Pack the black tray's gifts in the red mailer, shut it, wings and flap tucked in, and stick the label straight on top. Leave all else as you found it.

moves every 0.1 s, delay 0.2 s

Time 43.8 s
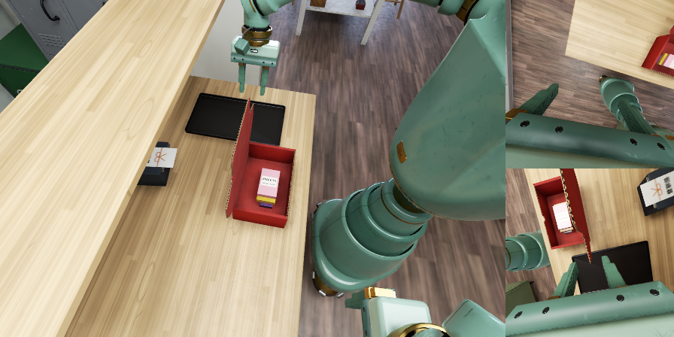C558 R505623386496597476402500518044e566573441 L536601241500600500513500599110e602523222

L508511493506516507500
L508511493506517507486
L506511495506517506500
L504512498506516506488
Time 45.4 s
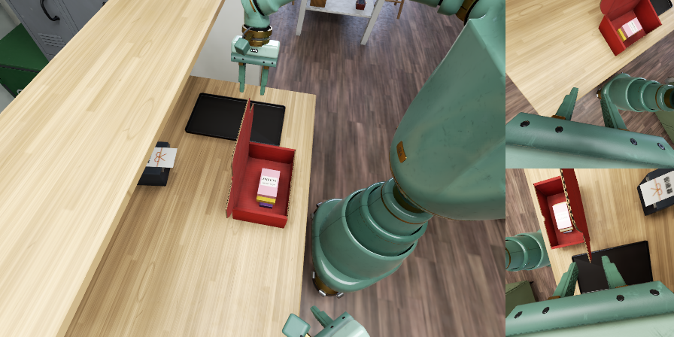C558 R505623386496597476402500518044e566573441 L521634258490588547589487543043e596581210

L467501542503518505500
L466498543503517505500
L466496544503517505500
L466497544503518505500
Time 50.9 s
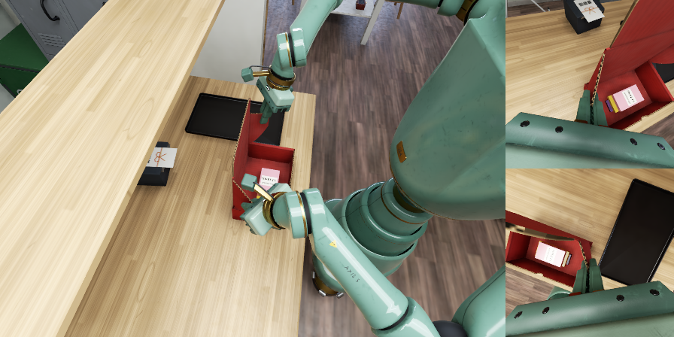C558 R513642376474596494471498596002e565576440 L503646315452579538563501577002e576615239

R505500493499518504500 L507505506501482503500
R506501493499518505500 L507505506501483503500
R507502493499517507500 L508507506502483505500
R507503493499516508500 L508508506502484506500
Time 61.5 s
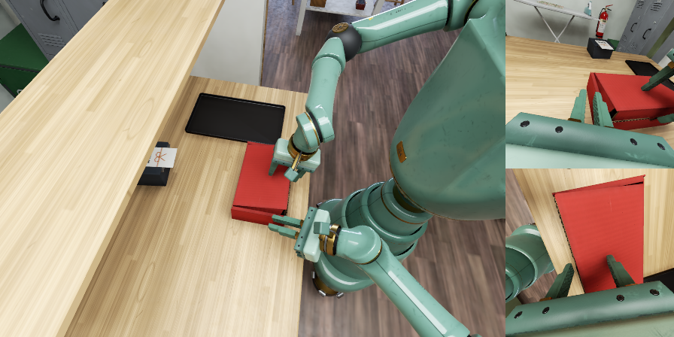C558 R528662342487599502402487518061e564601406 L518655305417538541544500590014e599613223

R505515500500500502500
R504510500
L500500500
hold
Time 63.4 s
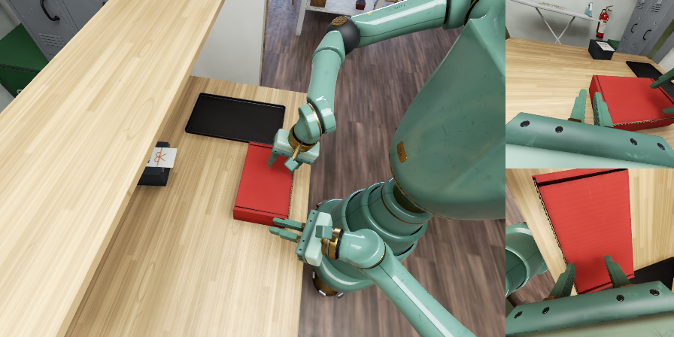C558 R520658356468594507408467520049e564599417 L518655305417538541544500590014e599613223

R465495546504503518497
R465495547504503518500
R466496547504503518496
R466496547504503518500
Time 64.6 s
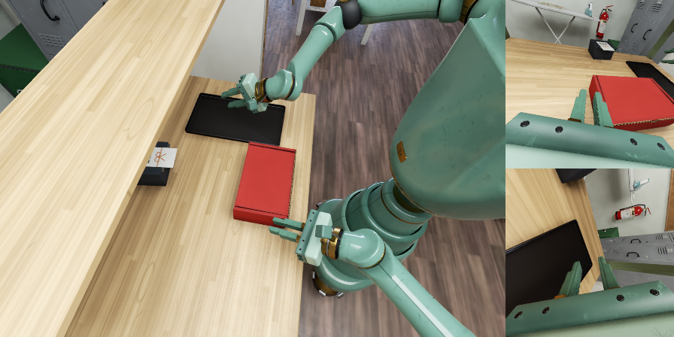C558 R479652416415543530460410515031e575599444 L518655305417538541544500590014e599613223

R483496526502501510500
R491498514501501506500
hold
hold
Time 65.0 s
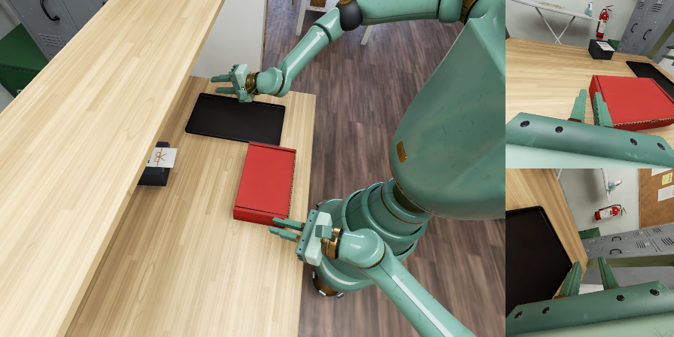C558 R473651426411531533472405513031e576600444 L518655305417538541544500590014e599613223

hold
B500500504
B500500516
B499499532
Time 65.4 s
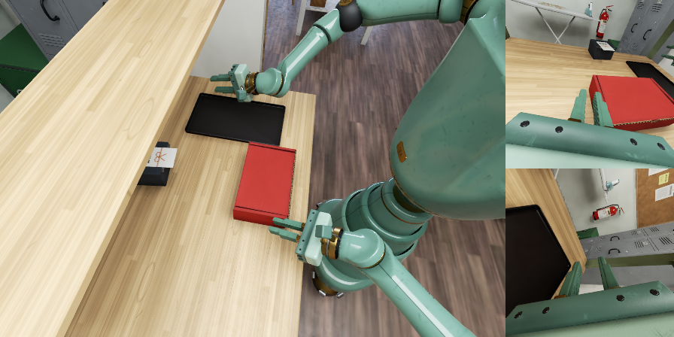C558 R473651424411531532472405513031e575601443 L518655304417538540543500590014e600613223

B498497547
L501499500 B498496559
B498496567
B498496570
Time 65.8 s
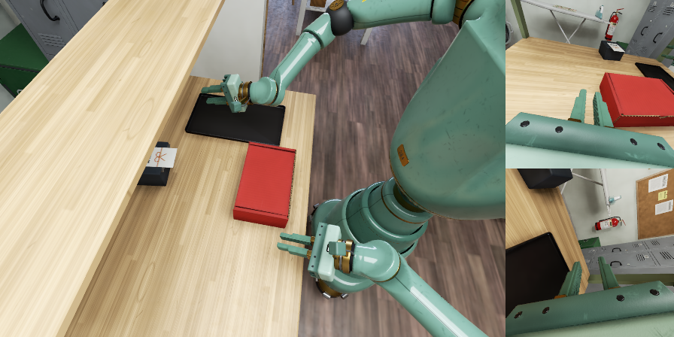C558 R463650400407531519470405509031e564601435 L526655288412538528530500595014e616613220

B498496569
B498497562
B498498551
B499498536
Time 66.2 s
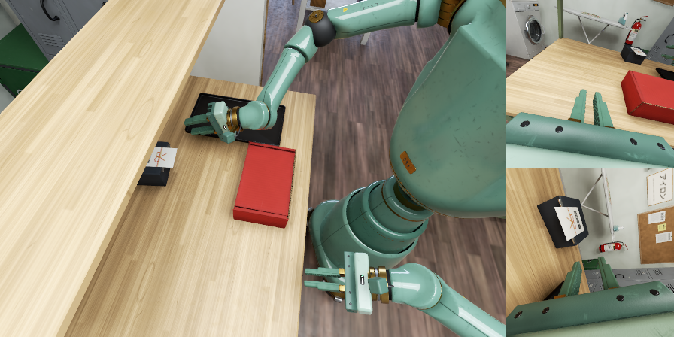C558 R457650367405531501469405503031e548601420 L539655269408538511511500599014e641613219

B499499518
hold
hold
hold
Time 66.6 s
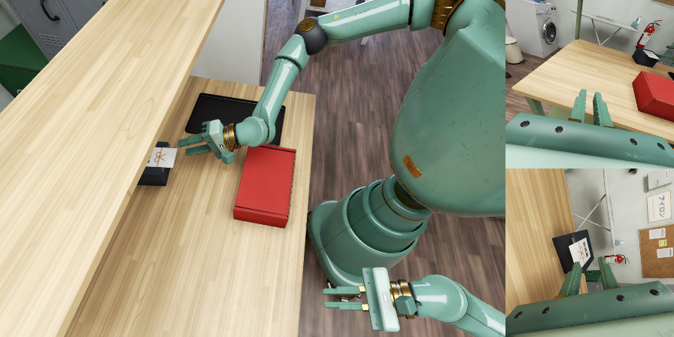C558 R456651359405531496469405501031e543601414 L543655264408538506506500600014e650613220

hold
L491498511499504497500
L481497522498508493496
L473496531498511491500
L470496535498513489500
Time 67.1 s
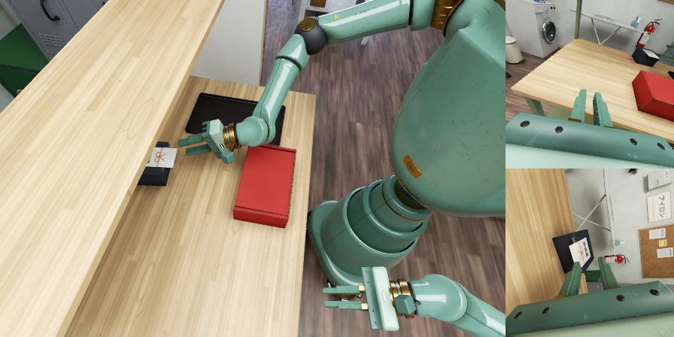C558 R456650359405531496469405501031e544601414 L541654267409540509510501599014e644613220

L468495538498514488500
L469494538497515488500e441484504
L469494539497515488500e440479507
L469494537497514487497
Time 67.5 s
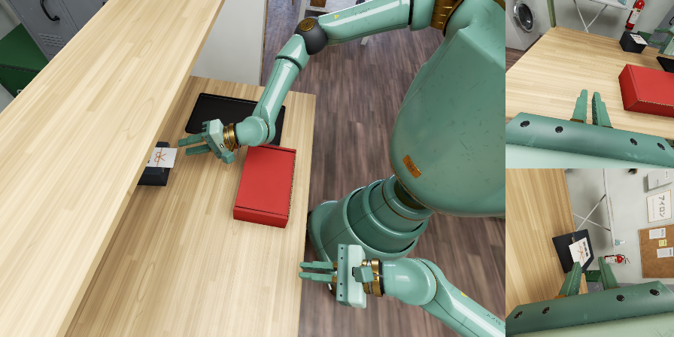C558 R456651359405531496469405501031e544601414 L529653283419554523529502596010e623610222

L469494538498514487500
L470493538498514488494
L471494537498514488500
L471494536497514488500
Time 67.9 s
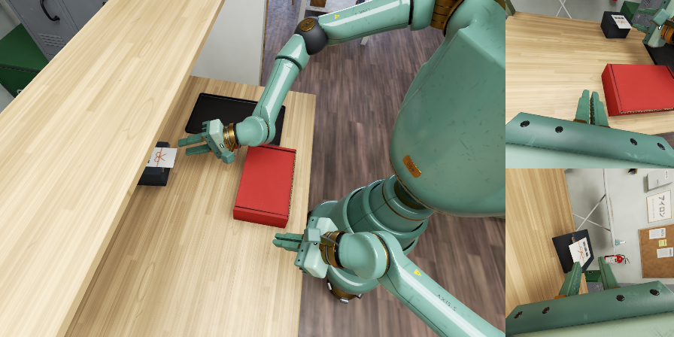C558 R456651359405531496469405501031e544601414 L516651299436568535548500588000e599600230

L476494530498512490500
L483495523499509493500
L492496513500505496500
L498498504
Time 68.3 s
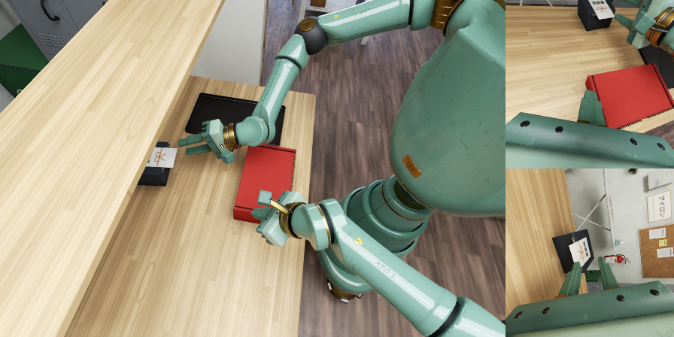C558 R456651359405531496469405502031e544600414 L505650314455579543564495577000e583592243

hold
hold
R494512502
R486524504
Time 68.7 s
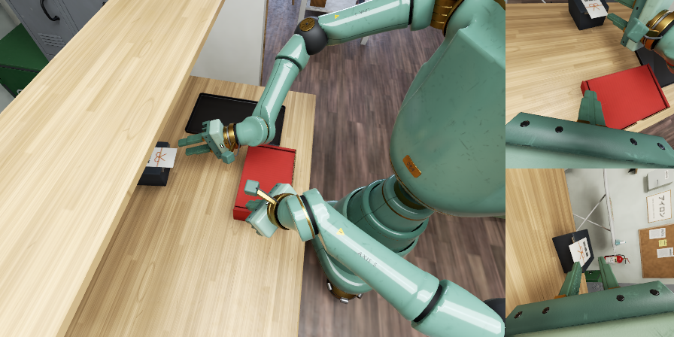C558 R456651359405531496469405501031e544601414 L504649315457579543565494576000e582592245

R482528503500499500500
R480525502
R481518501
R483511499
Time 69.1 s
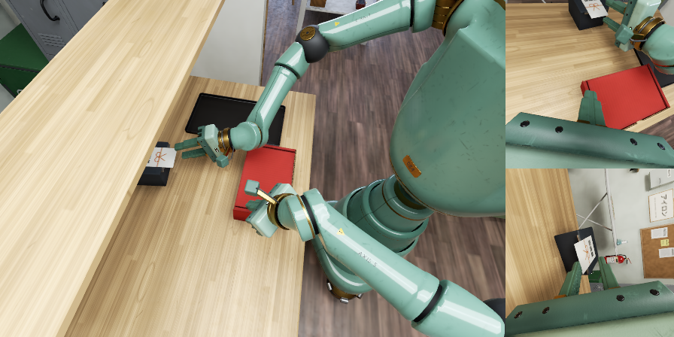C558 R448661360405531496469405501031e545605405 L504649315457579543565494576000e582592245

R491505499
hold
hold
R500500501500500500468
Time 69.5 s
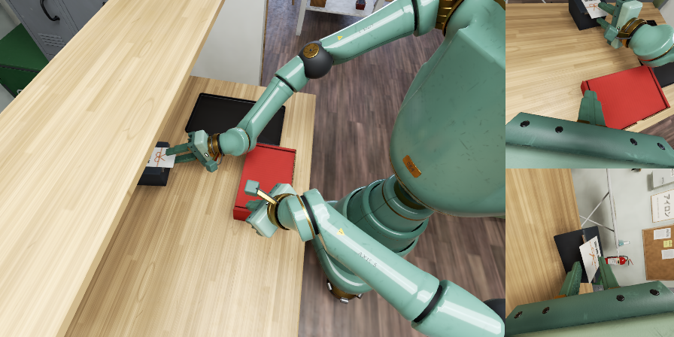C558 R444664360405531496469405501031e546607397 L504649315457579543565494576000e582592245

hold
hold
hold
hold
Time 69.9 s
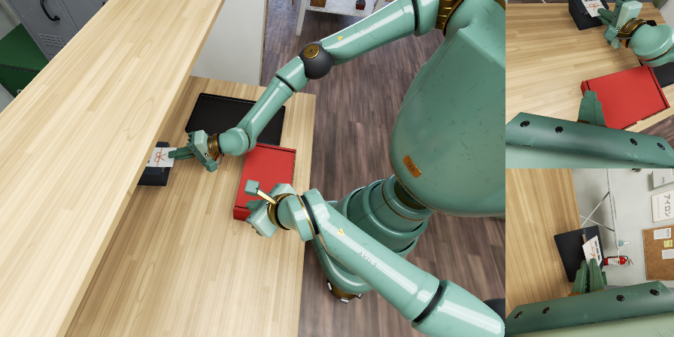C558 R444663360405530496470405501000e545607397 L504649315457579543565495576000e582592245

hold
hold
R503493499
R505483499
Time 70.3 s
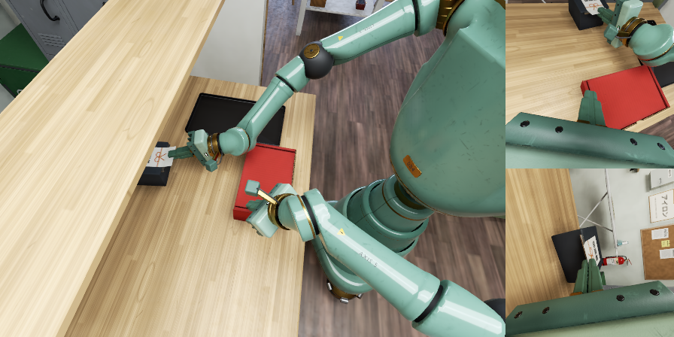C558 R444663360404529496471404501000e546607397 L504649315457579543565494576000e582592245

R507473499
R508470500e491482524
R518473497500501500500
R530477495500501501500
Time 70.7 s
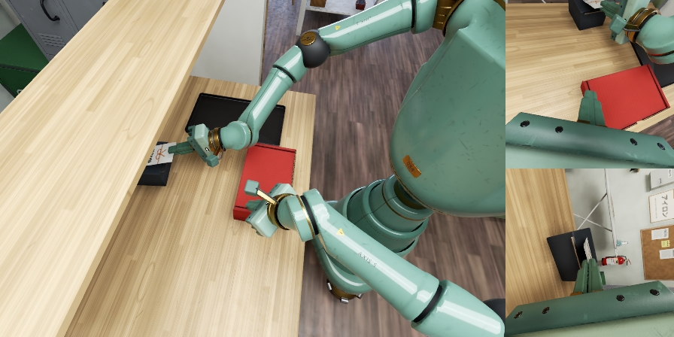C558 R446654360405531496469405501000e543601407 L504649315457579543565494576000e582592244

R542483492500502502500
R548488491500503503500
R551492490500503503500e508512511
R551493490500503503500e509513507
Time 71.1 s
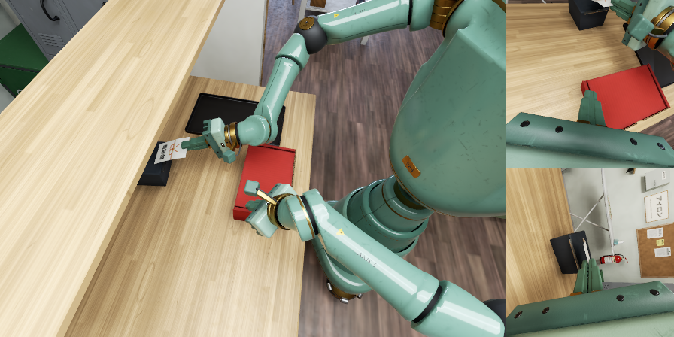C558 R462647356404529498470404502000e544602416 L504649315457579543565494576000e582592244

R551494490500503503500e511517503
R552495490500503503500e513521500
R552498490500503503500e515524496
R552499490500503503500e517527493
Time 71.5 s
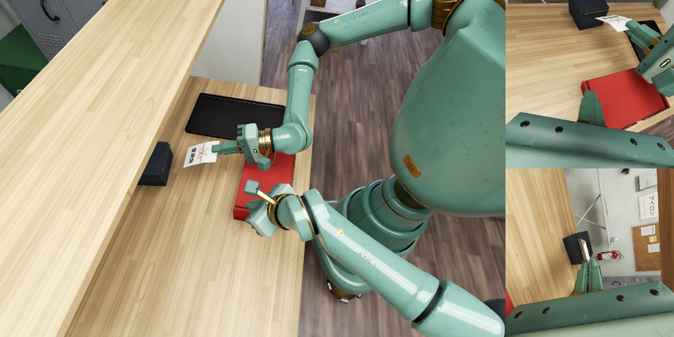C558 R483645351404527501474404502000e549608418 L504649315457579543565494576000e582592245

R552501490500503503500e520529490
R552502490500503503500
R552503490500503503500
R549503490500503502500
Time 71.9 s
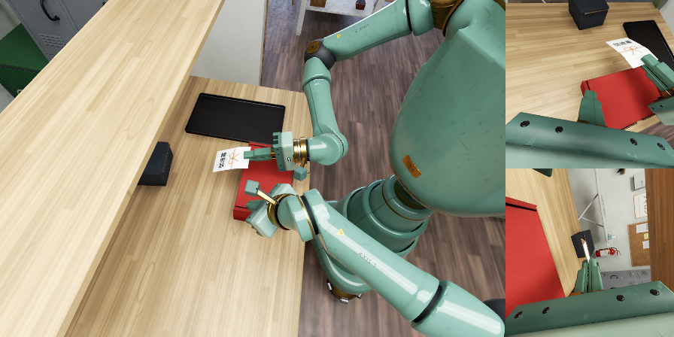C558 R505645346403524505477403503000e557620415 L504649315457579543565494576000e582592245

R541503492500503502500
R530501494e518516489
R517501497
R506500499
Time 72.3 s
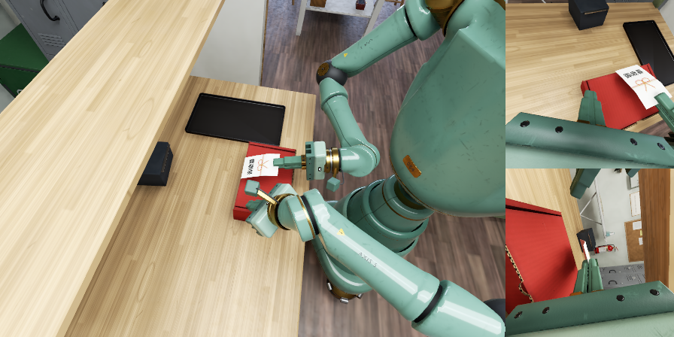C558 R521647342403521508479402503000e567630410 L504649315457579543565494576000e582592245

hold
hold
R503507501500501501500
R505514502500502501500 L501500503
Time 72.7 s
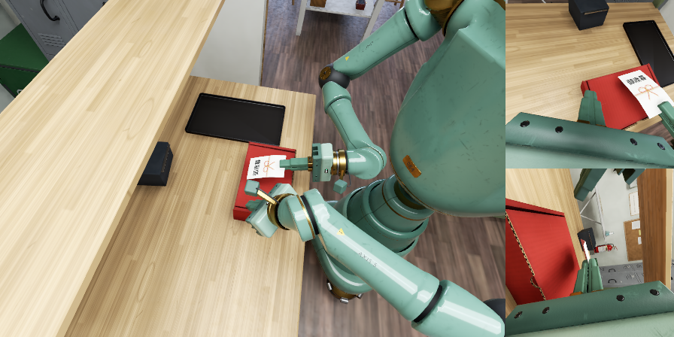C558 R523647342403521508479402503000e567630409 L504649315457579543565494576000e582592245

R505518501500502500500 L501503514
R504519501 L502507529
R504520500 L503511543
R504519500 L504513551499500500500
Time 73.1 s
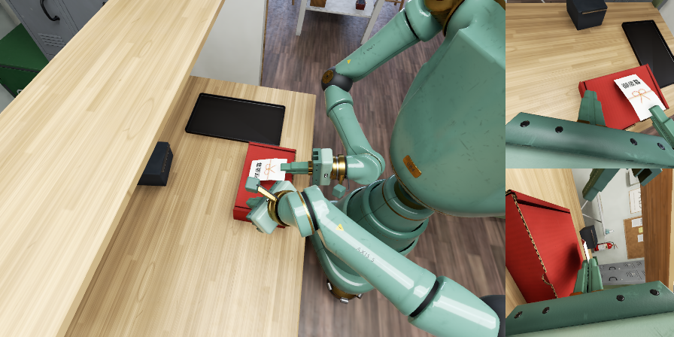C558 R525655343403520511480402504000e570633408 L505651323457579543565494576000e581593248

R503517500e502502496 L505514554
R503515500e501501496 L505514552500501500500
R502510500 L504516538
L503518523500500500500
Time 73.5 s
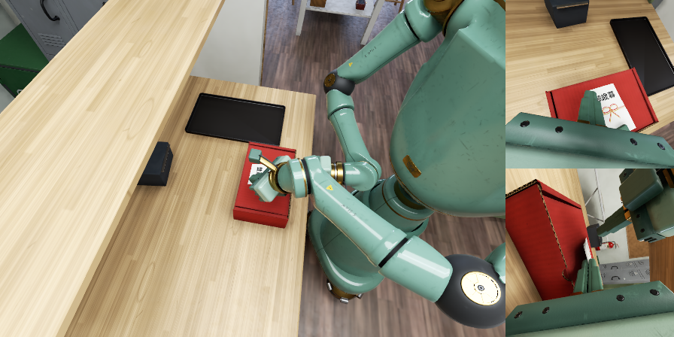C558 R526662342403520511480402504000e572634406 L507657344457579543566494575000e576598263

L501518509
L501516502
L500510500
hold
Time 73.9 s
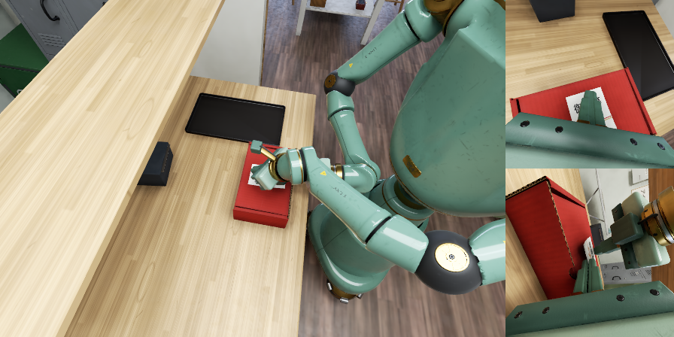C558 R526662342403520510480402504000e572634406 L508663348457579543566495575000e576602270

hold
R500496500499501500514
R502493500
R510495499
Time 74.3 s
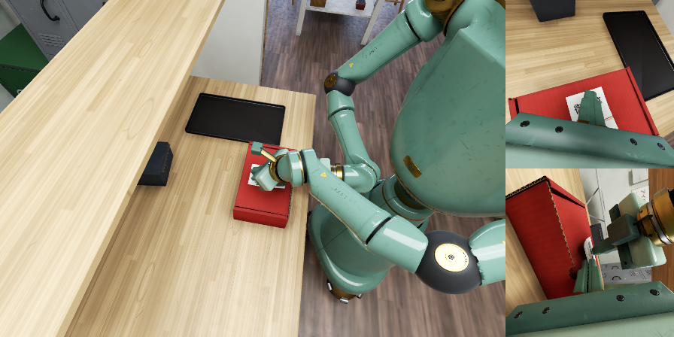C558 R526661342403520511480402505014e572634406 L508663348457579543566495575000e576602270

R519496499500499500503 L501504500
R520493507 L501497500
R511489518500500500507 L505490500e498492493
R498484530 L516490498
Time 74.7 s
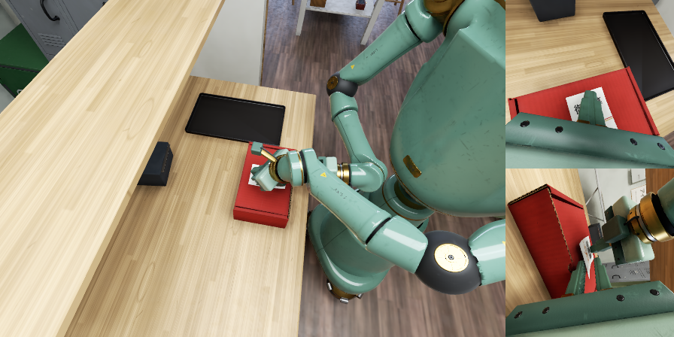C558 R532659343403521510480402504017e575636408 L508663348457579543566495575000e576602270

R488480538501501500507e488485537 L527497495
R484478542 L523508495
R483479542500500501506 L510514498
R483479542 L502511500
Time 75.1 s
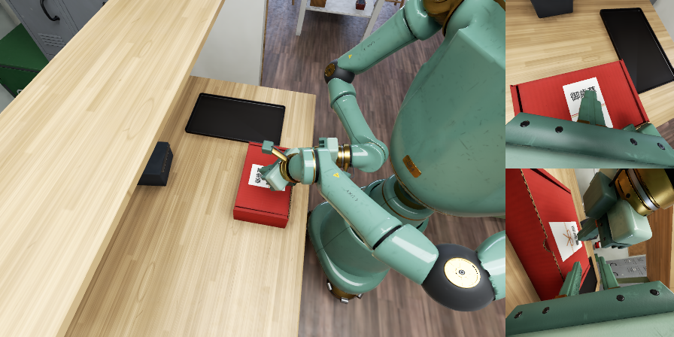C558 R529652357403521511479402504031e572631422 L516662346457579543566495575000e578602263

R484480540500500501503e491473539 L501503501
R487484532e492476530 L503497500
R490489523 L506490500
R495493512500501500500 L516490497
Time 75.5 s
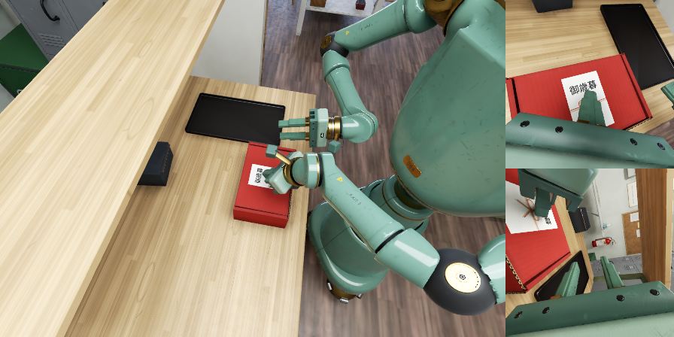C558 R523644374403521510480402504040e569620439 L517663346457579543566495575000e579603263

L527498496
R501499500 L521509496
L509513498
L501510500
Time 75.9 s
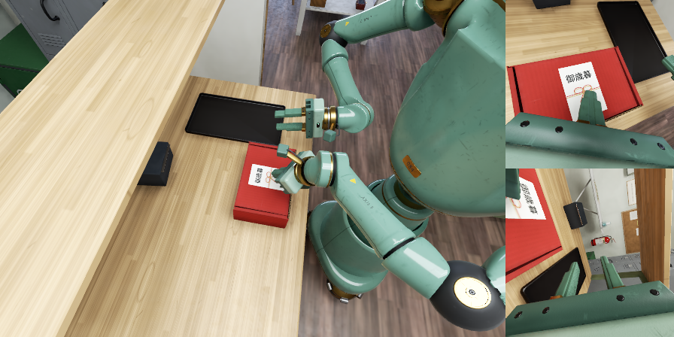C558 R522642377403521511480402504040e569617442 L525662344457579543566494575000e581604258

hold
hold
hold
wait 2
R499500500
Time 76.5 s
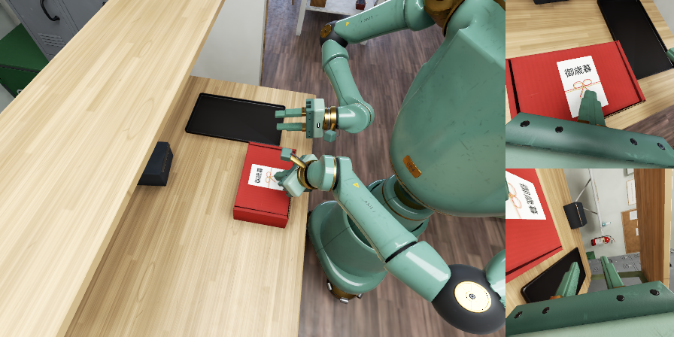C558 R522642377403521511480402504040e569617442 L525664344456579544566495575000e582605258

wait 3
L501494500499500499510
L502484497499500499515
L502474487
L505473474500500500511
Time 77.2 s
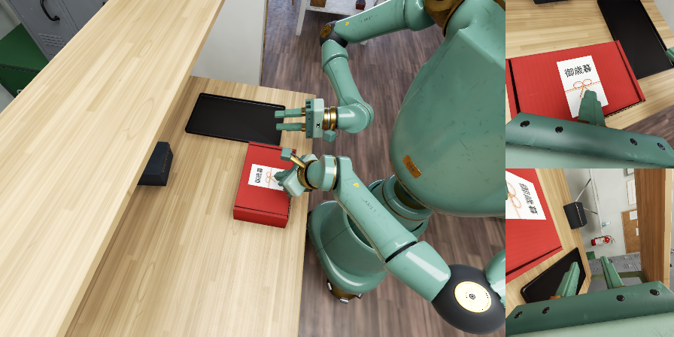C558 R522642377403521511480402504040e569617442 L525662344457579543566495575012e581604257

L506477465e510480466
L506480459500500500509e514480464
L506483458e517481465
L506484460500500500505
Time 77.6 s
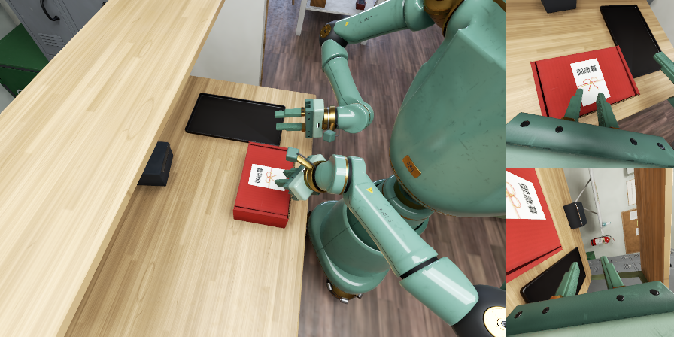C558 R522642377403521511480402504040e569617442 L526652333457579543565495575035e584596244

L505487468
L504491477
L502495488
L500498496
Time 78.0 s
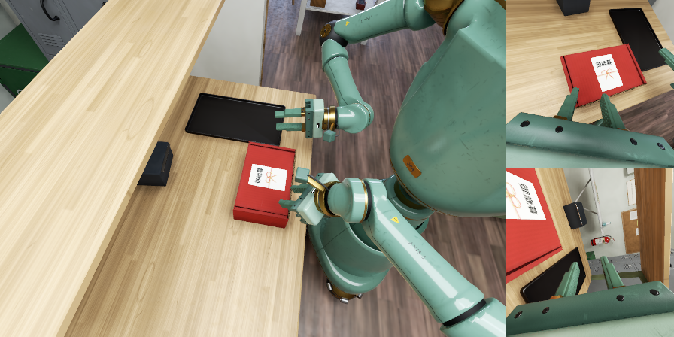C558 R522642377403521511480402504040e569617442 L528647318456579543565495575040e591591233

hold
hold
hold
hold
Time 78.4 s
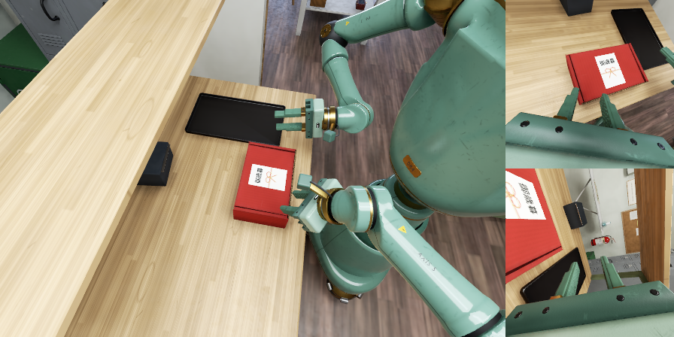C558 R522642377403521511480402504040e569617442 L528646316457579543565495575040e591590232

hold
hold
hold
hold
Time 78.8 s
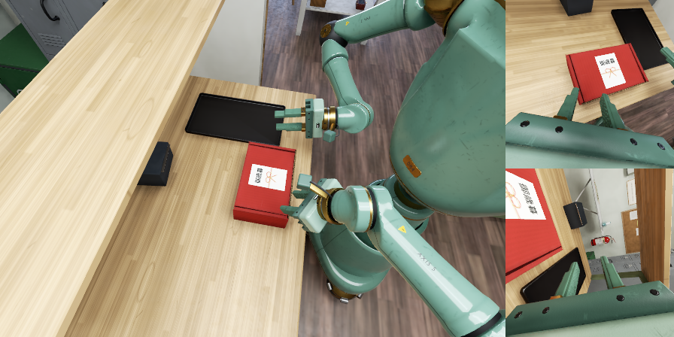C558 R522642377403521511480402504040e569617442 L528646316457579543565495575040e591590232

hold
hold
hold
hold
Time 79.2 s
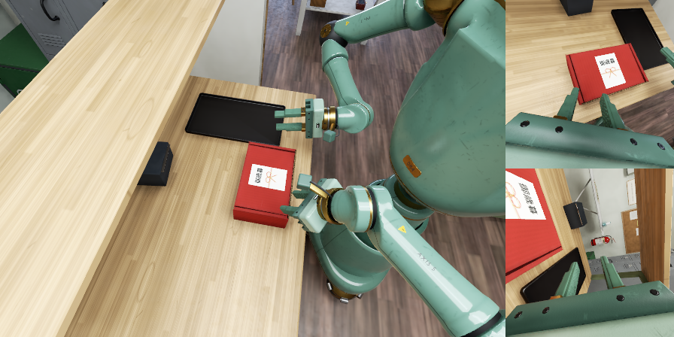C558 R522642377403521511480402504040e569617442 L528646316457579543565495575040e591590232

done
